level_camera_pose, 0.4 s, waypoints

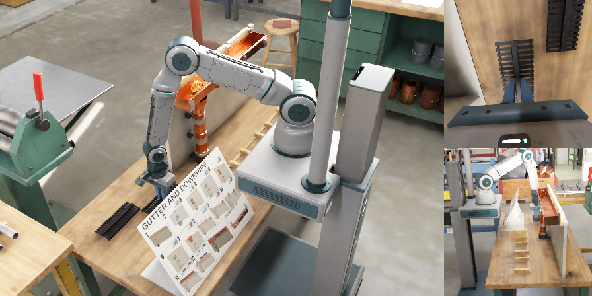R -264 1148 1118, 0 100 0, -84 0 53, 11. Base. Camera 1211, -2 64 77, 100 4 0
R434787530500600500416500553011 B500500500

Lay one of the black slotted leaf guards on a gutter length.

R446755533500600500416500553000
